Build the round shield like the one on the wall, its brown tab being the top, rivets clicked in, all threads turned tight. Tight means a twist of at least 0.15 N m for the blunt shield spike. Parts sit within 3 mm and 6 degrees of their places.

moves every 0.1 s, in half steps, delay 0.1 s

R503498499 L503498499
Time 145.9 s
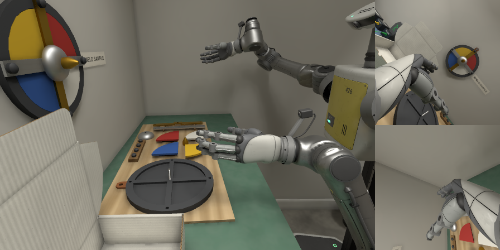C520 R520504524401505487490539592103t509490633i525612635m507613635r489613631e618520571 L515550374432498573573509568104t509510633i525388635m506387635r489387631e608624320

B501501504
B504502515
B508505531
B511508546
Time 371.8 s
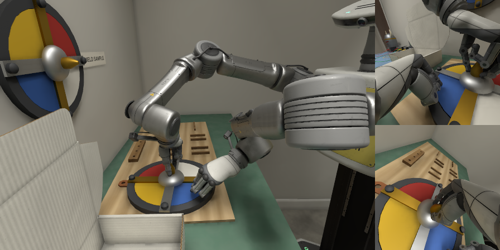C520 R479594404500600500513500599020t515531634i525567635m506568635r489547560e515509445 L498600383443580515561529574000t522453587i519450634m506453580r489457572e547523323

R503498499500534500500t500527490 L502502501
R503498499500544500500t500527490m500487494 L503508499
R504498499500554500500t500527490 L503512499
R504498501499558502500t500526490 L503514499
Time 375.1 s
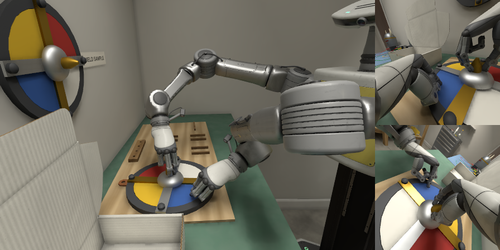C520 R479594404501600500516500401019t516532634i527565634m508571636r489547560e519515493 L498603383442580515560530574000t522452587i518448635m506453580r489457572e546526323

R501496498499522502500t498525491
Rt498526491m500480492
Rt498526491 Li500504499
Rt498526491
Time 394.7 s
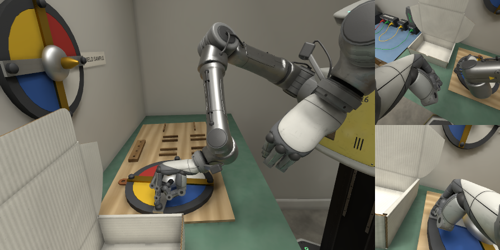C520 R473599370457586472410463525000t522548587i518553635m506547580r489544572e523498430 L536552345490580559576468557000t522452587i519448635m506453580r489457572e612506260

R499530502
R499534502
R500540500i500499500
Ri499500500
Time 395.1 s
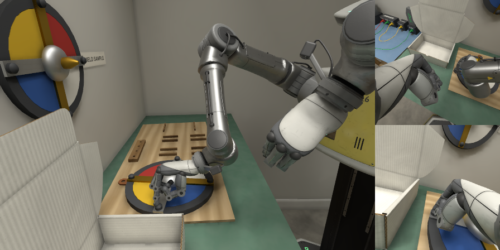C520 R473599370456585471411463525000t522548587i518554635m506547580r489544572e522499429 L537551345490580559576468557000t522452587i519448635m506453580r489457572e611506260

R499538502i500499500
R501522504i501495498
R502506505i501495498
R502492505i501494498
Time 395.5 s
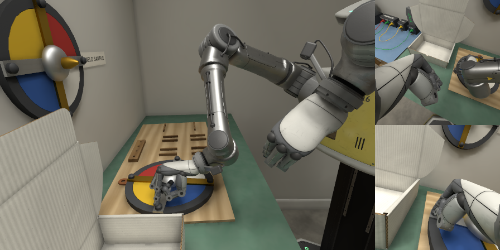C520 R473599370456585471411463525000t522548587i518554635m506547580r489544572e522499429 L537552345490580559576468557000t522452587i519448635m506453580r489457572e611506260

R507476505i500498499
R512456508i500497499
R517442512
R536456525499506497500
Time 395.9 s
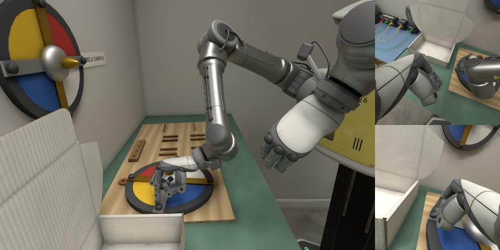C520 R474595371458586472410464525000t522548587i519550634m506547580r489544572e524494432 L536552345490580559576468557000t522452587i519448635m506453580r489457572e612506260

R554478540496510494500i500502501e512470515
R572494555496514492500
R584498563496516492500
R591502566496518492500
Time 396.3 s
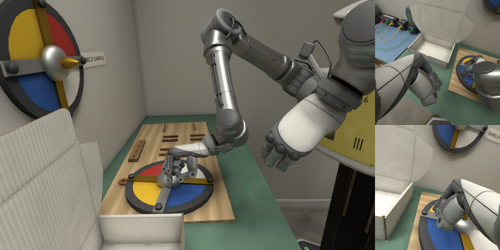C520 R484589378459587473411467531000t522548587i519552635m506547580r489544572e527487436 L536552345490580559576468557000t522452587i519448635m506453580r489457572e612506260

R591504568494518492500
R591504568495518490500e504492508
R588506565497516490500
R571518552498514493500
